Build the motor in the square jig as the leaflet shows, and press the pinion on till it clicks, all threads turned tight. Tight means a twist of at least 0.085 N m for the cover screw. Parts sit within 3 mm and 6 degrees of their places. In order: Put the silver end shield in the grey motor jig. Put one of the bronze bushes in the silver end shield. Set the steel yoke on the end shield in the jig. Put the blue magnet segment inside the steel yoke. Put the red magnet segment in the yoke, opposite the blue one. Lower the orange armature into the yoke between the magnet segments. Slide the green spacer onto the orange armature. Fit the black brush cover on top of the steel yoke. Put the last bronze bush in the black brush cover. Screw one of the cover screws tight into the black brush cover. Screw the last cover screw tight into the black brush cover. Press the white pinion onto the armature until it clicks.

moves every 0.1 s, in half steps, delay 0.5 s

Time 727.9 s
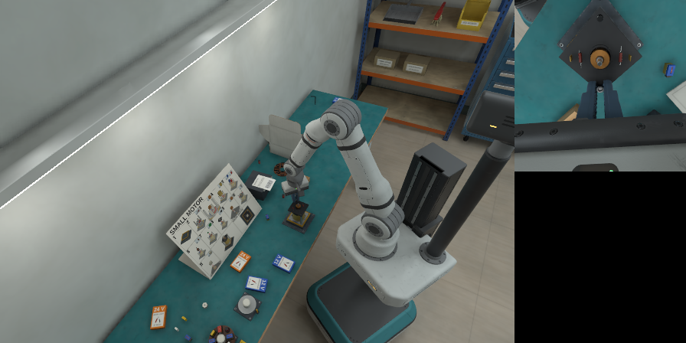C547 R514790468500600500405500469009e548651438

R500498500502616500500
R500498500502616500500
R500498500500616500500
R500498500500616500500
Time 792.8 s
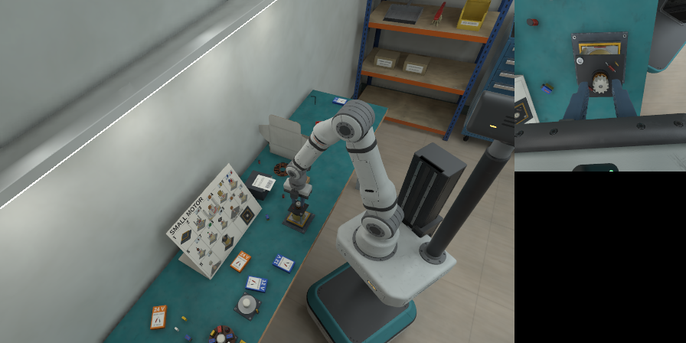C547 R516781458500600500588500452032e554645428

R500482500
hold
hold
hold
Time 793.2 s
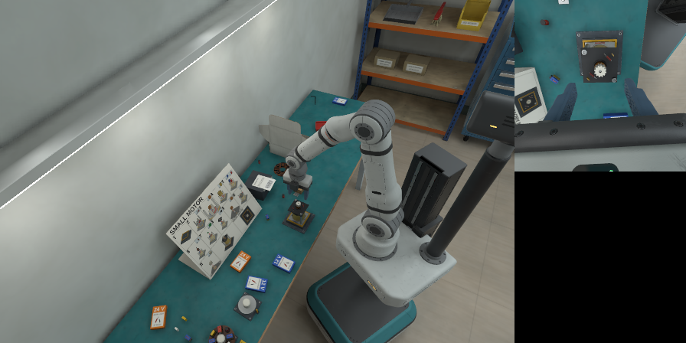C547 R516767458500600500588500452068e565640420

hold
hold
hold
hold
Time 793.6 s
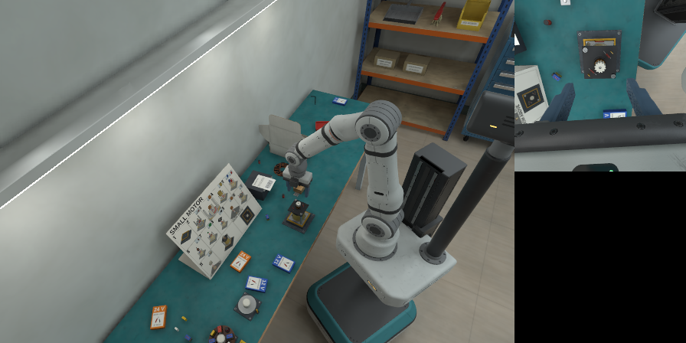C547 R516763458500600500588500452070e568639417

hold
hold
hold
hold
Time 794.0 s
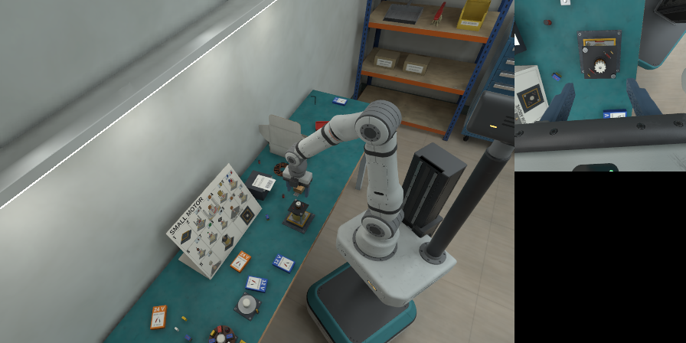C547 R516763458500600500588500452070e568639418

hold
hold
hold
hold
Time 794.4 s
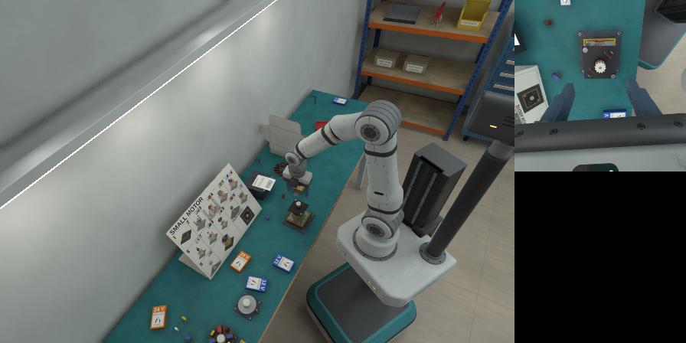C547 R516763458500600500588500452070e568639418

done
